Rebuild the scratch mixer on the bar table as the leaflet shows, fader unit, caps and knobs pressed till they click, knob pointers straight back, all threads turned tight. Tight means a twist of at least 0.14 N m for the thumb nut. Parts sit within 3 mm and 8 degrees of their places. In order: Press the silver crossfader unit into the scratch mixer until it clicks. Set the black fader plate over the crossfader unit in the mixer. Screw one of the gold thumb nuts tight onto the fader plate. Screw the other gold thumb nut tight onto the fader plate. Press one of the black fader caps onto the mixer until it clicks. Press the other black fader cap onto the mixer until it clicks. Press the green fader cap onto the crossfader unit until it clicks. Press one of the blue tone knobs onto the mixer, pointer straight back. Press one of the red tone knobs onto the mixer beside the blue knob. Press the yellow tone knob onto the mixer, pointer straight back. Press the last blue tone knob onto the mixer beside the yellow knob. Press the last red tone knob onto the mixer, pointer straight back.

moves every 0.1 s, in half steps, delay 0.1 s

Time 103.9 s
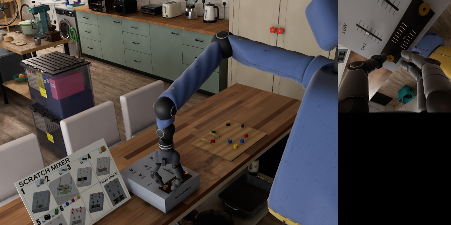C526 R484739573500600500597500475035t500468678i515526678m485525678e552609645

R534498498t500502500
R530498484t500504499
R523500473t500505499
R511500464t500506499
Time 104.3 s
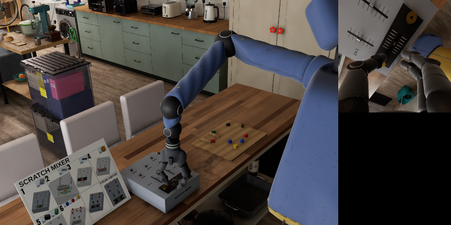C526 R491739574500600500597500475035t500468678i515526678m485525678e555609648

R498500458t500505499
R484498462t500502499
R475498472t500500499
R470496489t500499500
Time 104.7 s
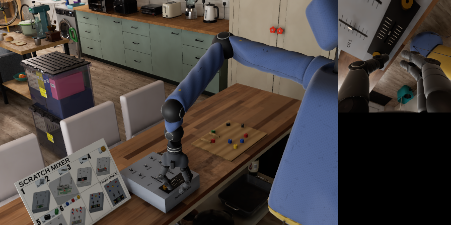C526 R491740567500600500597500475028t500475676i515526678m485525678e551610645

R470496502t500498500
R475496515t500497501
R479498527t500494502
R491500537t500493502e513496512
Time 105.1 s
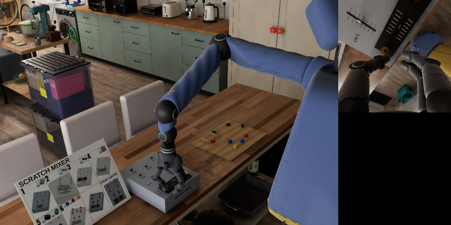C526 R485739566500600500597500475025t500478675i515526678m485525678e548611642

R505504539t500493502e520496518
R518506530e524500524
R528504519
R534502506
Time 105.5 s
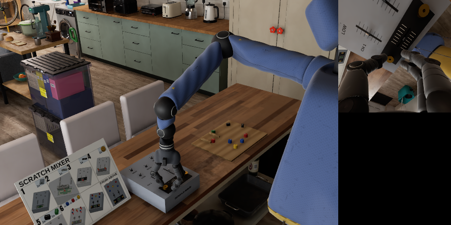C526 R485739573500600500597500475034t500469677i515526678m485525678e552609646

R533500493t500503500
R529500479t500504500
R520500468t500505500
R505500462t500504499
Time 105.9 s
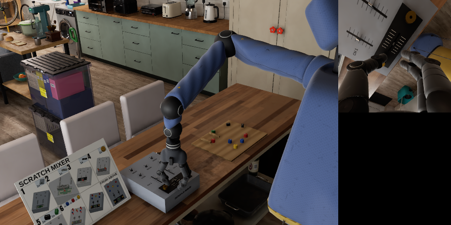C526 R492740573500600500597500475032t500471677i515526678m485525678e554610648

R491498460t500502500
R481498467
R473498477t500499500
R471496493
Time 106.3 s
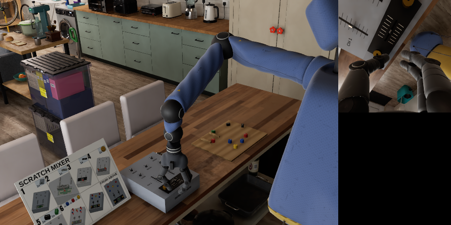C526 R491740566500600500597500475028t500475677i515526678m485525678e551610644

R471496508
R475496520t500496501
R485498531t500493502
R497500539t500492502e516494515
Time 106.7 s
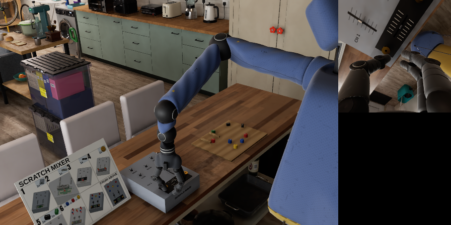C526 R485739566500600499597500476024t500479675i515526678m485525678e548611642

R511504539t500493502
R523506528t500496501
R531506515
R534502500t500501500
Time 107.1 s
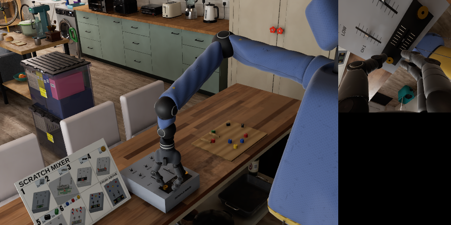C526 R486739574500600500597500475034t500469678i515526678m485525678e553609646

R531498486t500502500
R524498474t500503499
R515500465t500504499
R500500458t500504499
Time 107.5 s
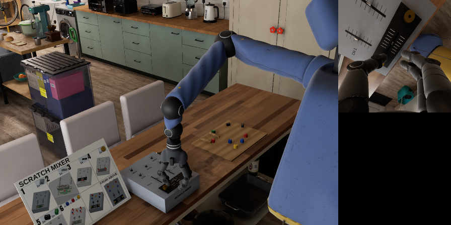C526 R492740574500600500597500474034t500469677i515526678m485525678e555610648

R487498459t500502500
R476496470
R471498485t500499500
R470498502
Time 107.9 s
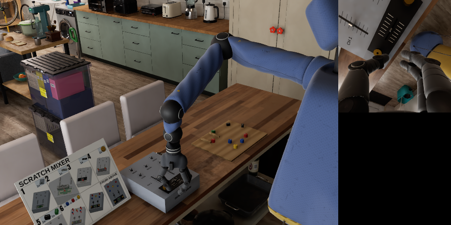C526 R490740566500600500597500475028t500475676i515526678m485525678e550611644

R473496513t500497501e495496494
R478496525e503496503
R487498536t500492503e513496512
R503502538t500492503
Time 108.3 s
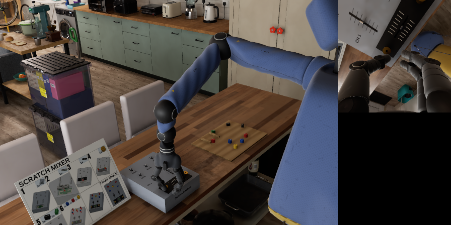C526 R484739568500600500597500476026t500476675i515526678m485525678e549609643

R515506534t500494502
R527506523
R535504510
R533500493t500502499
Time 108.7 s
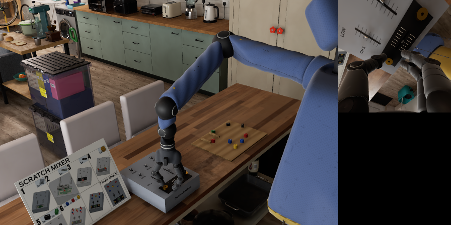C526 R486740575500600500597500475034t500468678i515526678m485525678e553609647

R528498481t500503499
R519498472t500504499
R509500463t500504499
R494500458
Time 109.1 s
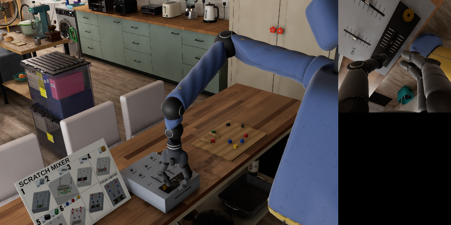C526 R493740573500600500597500475032t500471677i515526678m485525678e555610648

R482498463
R473496477
R469496491
R472496504
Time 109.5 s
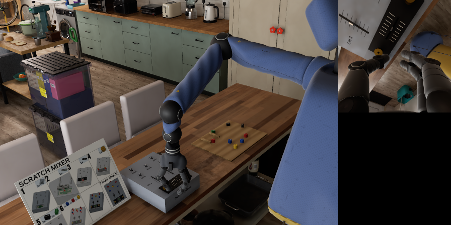C526 R489740566500600500597500475027t500476676i515526678m485525678e549611643

R474498517t500496501
R483498530t500494502
R489500536t500492502e513492512
R488504528t500493502
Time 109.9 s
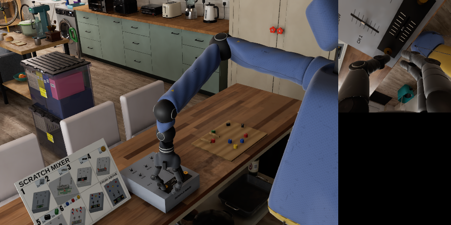C526 R484739568500600500597500476027t500476675i515526678m485525678e549610643

R481506513
R484504504t500499501
Rt500502500
Rt500503500
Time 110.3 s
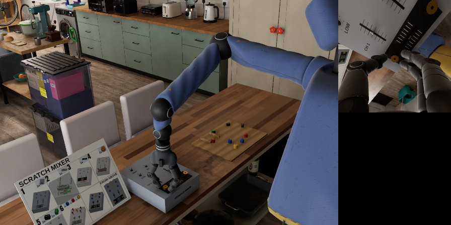C526 R481740572500600500597500475033t500470677i515526678m485525678e549610643

R501496496t500503499
hold
hold
R521496506
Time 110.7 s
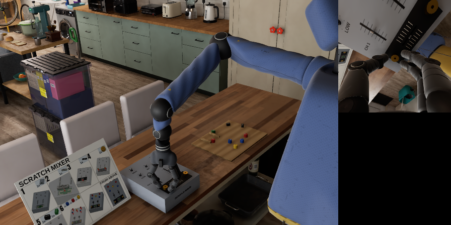C526 R481740572500600500597500475030t500473677i515526678m485525678e549610643

R540496512
R543496511
R537498503
R533500489
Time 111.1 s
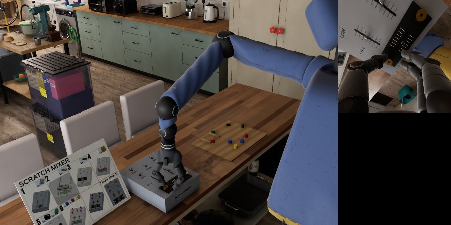C526 R487740575500600500597500475032t500471677i515526678m485525678e553609647

R527502479t500503500
R515500471t500502500
R505500464
R492498464t500499500
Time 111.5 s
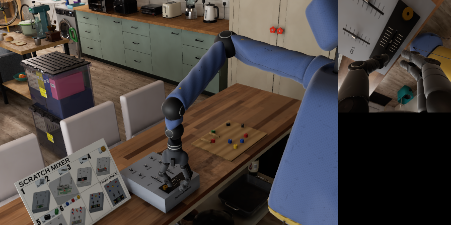C526 R493740572500600500597500475029t500474677i515526678m485525678e554610648

R483498468
R475496480
R471496491
R469496505t500496501
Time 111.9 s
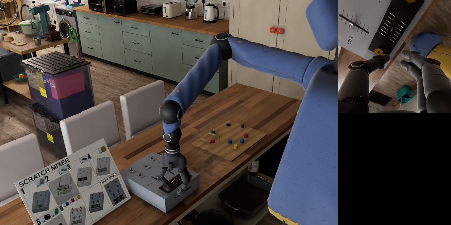C526 R489740565500600500597500475026t500476676i515526678m485525678e549611643

R474496517t500495501e500496500
R483498528t500493502e507494506
R494500536t500493502
R509504534t500495502
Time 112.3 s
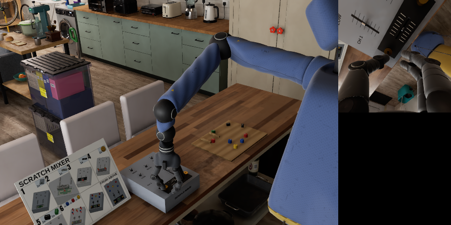C526 R484739568500600500597500475028t500474676i515526678m485525678e549609642

R519504529t500497501
R528502517
R534500504t500502500
R530500490t500503500
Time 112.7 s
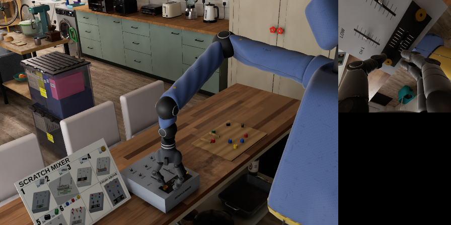C526 R488740575500600500597500475035t500468678i515526678m485525678e554609648

R527500479t500505499
R517500470t500505499
R505500462t500504499
R491498462t500502499
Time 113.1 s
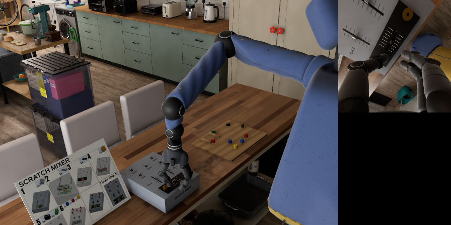C526 R493740571500600500597500475030t500473677i515526678m485525678e553610647

R483496468
R475496480t500499500
R471498493
R471498506t500497501e492496491
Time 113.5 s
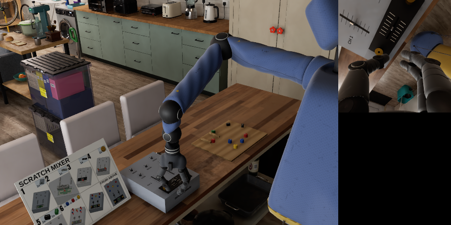C526 R489740565500600500597500475027t500476676i515526678m485525678e549611643

R474496517
R483496528t500493502
R490500535t500492503
R486504527t500494502
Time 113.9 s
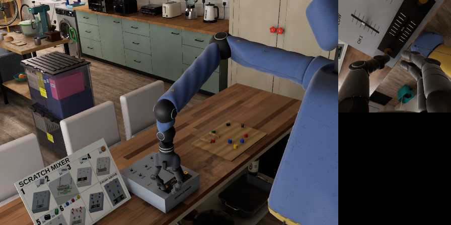C526 R484739569500600500597500475028t500475676i515526678m485525678e550609643

R481506515t500494502
R485502502t500499500
Rt500502499
Rt500503499
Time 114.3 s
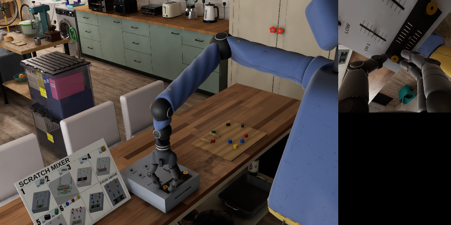C526 R481740572500600500597500475033t500470677i515526678m485525678e549610643

hold
R504498499
R521498506
R538496511
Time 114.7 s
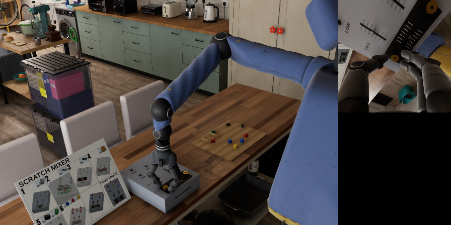C526 R481740572500600500597500475031t500472677i515526678m485525678e549610643

R541496508
R537498503
R532500491t500503500
R525502478
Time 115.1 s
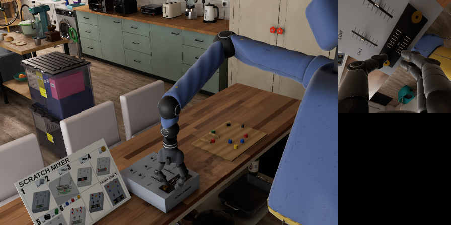C526 R489739575499600500597500475032t500471677i515526678m485525678e554609648

R515500469t500502500
R505500462
R492498458t500502499e479502481
R483498459e474500476
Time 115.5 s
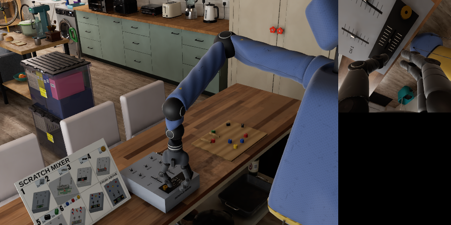C526 R493740569500600500597500474030t500473677i515526678m485525678e552610646

R473496477t500499500
R471498493
R471496508
R476496518
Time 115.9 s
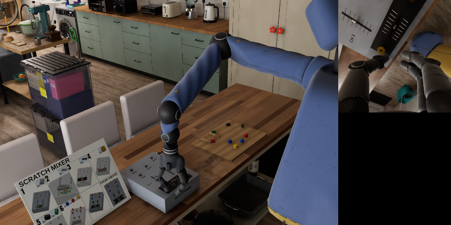C526 R487740565500600500597500475028t500475676i515526678m485525678e548610642

R484498526t500496501
R490502533
R486504531t500492502
R480506517t500494502
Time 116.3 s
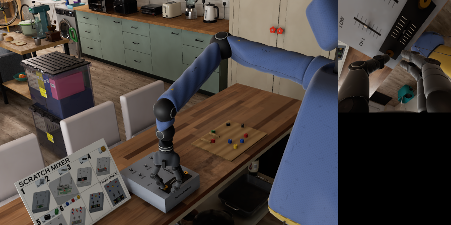C526 R483739571500600500597500475028t500474676i515526678m485525678e550610644

R484504504
Rt500501500
R500496494
hold
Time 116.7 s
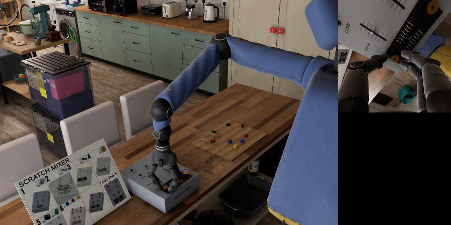C526 R481740572500600500597500475032t500471677i515526678m485525678e549610643

Rt500502500
hold
R512498503
R531496509
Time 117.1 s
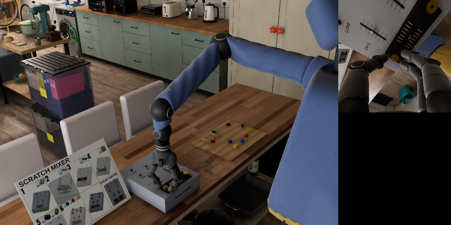C526 R481740572500600500597500475030t500473677i515526678m485525678e549610643

R542496513
R539498508
R535500496t500502499
R530502484
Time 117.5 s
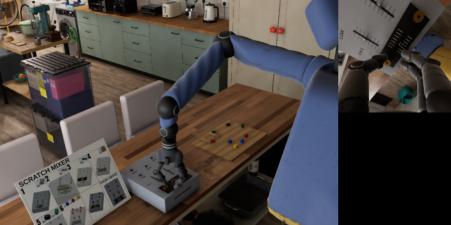C526 R488739575500600500597500475031t500472677i515526678m485525678e554610648

R520500475e497500497
R510500467e487500488
R498498464
R489498466t500499500
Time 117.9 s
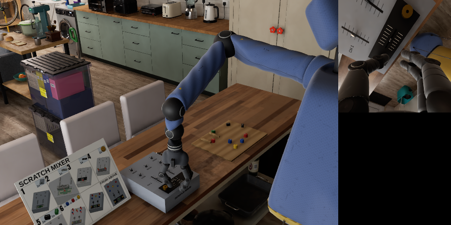C526 R493740570500600500597500475029t500474676i515526678m485525678e552610646

R478496475
R472496488
R469496499
R470496510t500495502
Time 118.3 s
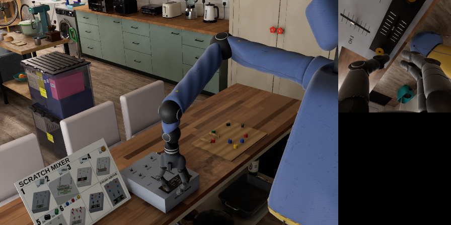C526 R488740566500600500597500475026t500477675i515526678m485525678e549610642

R477498522
R488500532t500493503
R489500536t500489503
R479502535t500486504
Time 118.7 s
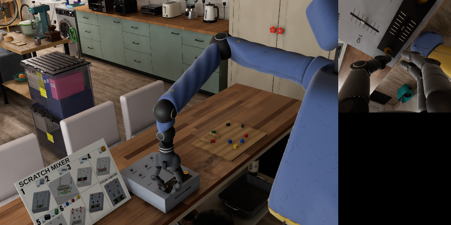C526 R484739567500600499597499476022t500481674i515526678m485525678e549610643

R476504530t500484504
Rt500491502
Rt500502500
Rt500505499
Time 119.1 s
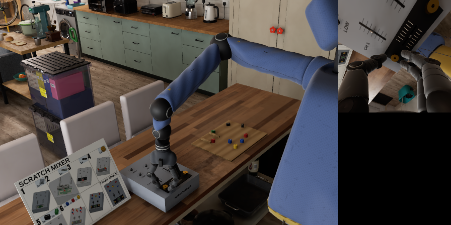C526 R481740573500600499597499475036t500467678i515526678m485525678e549610643

Rt500506499
Rt500503499
R504498501
R520498510
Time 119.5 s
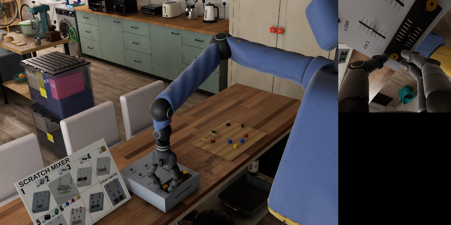C526 R481740572500600500597500475031t500472677i515526678m485525678e549610643

R537496517e529492528
R542496514
R538498505500500500500t500502499
R532500491t500503499
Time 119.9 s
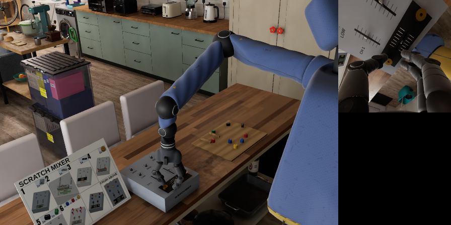C526 R488739576499600500597501475033t500470677i515526678m485525678e555609648

R525502478t500503499
R515500469
R505500462
R493500452
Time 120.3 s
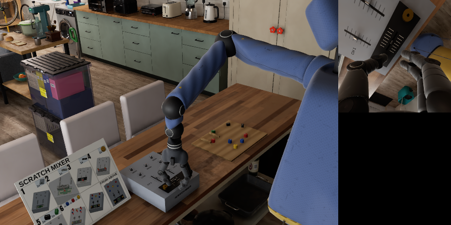C526 R493740574499600501596501473034t500468677i515526678m485525678e555609648

R482498447t500507499
R472498452t500508499
R467498465t500508499
R467496484
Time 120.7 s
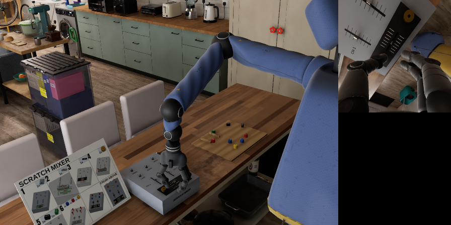C526 R489740569500600501596501471029t500474677i515526678m485525678e550610643

R471496500
R480496513t500497501
R485496523t500493502
R482500520t500492502e507494506
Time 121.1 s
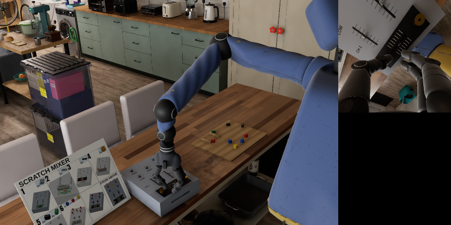C526 R484739570500600500597500474024t500479675i515526678m485525678e550610644

R478500512t500495501e497500497
R482498503e493502494
Re497504497
hold
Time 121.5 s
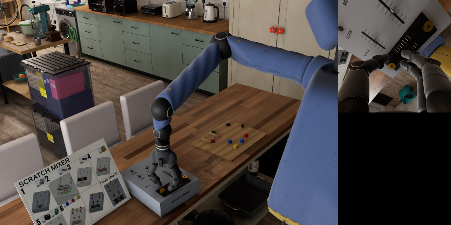C526 R480740573500600500597500475030t500473677i515526678m485525678e549609643

hold
R492498483t500505500i500497500m500495500
R484500470i500496500
R481502467t500506500m500495500
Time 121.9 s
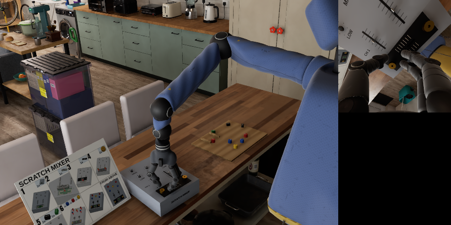C526 R479740571500600500597500475026t500475677i515525678m485524678e547610641

R485500475t500506500i500496501m500494500
R492498485t500506500i500496500m500495500
R499498496t500506500i500495500m500494500
Rt500506500i500494500m500494500
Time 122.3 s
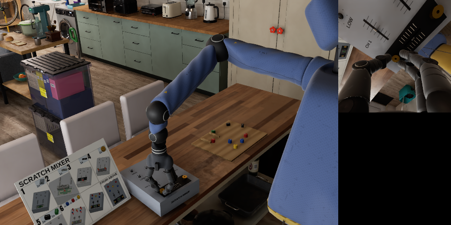C526 R477740567500600500597500475015t500482677i515521678m485518678e545611638

Rt500501500i500495500m500499500
Rt500500499i500495500m500500499
Ri500495500
Ri500495500
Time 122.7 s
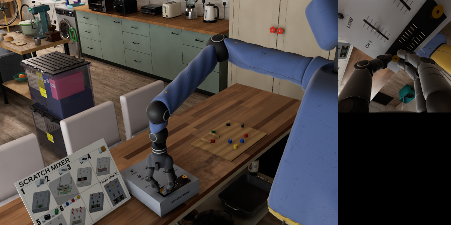C526 R477740567500600500597500475011t500482677i515514678m485517678e545611639

R501500498500502500500t500509497i500496498m500493498
R499500498500516500500t500521491i500487494m500484494
R499500498500530500500t500526488i500483492m500480492
R501500498500542500500t500525488i500483492m500480492
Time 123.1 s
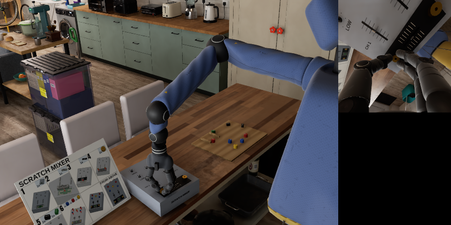C526 R477741567500600500593500464006t500485676i515512678m485516678e545612639

R502498499500552500500t500526487i500481491m500478491
R502500499501556498500t500528485i500479490m500475489e501506502
R503500497501552498500t500531483i500478489m500472487e494480492
R503500497500540500500t500531482i500478488m500471486e493482489
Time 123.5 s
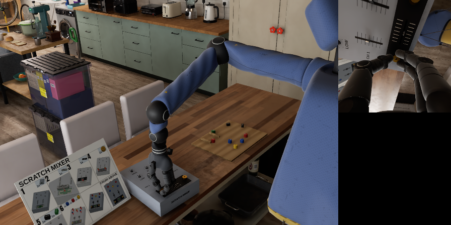C526 R477740568500600500573500431005t500486676i515509677m485517679e546612639

R501500496500528500500i500481490
R501506498501520498500t500522487i500486493m500475488
R501506498501518498500
R499498498500500500500
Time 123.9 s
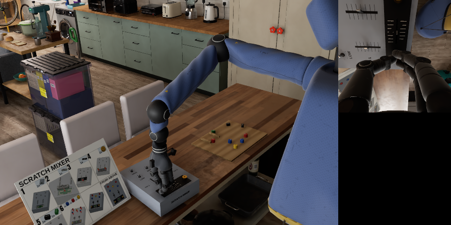C526 R477740568499600500559500420000t500494672i515502674m485515678e546612639

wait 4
Ri500486492m500473487
Rt500517490i500491494m500478490
Rt500501498i500504500m500492496
Rt500485503i500517503m500505499
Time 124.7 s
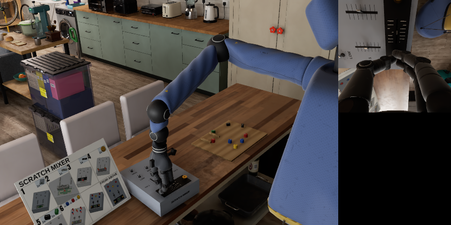C526 R477739568499600500562500421000t500494672i515503674m485515678e546612640

Rt500481504i500521504m500509500
Ri500524506m500510501
Rt500491502m500508501
Rt500497501i500504501m500502501
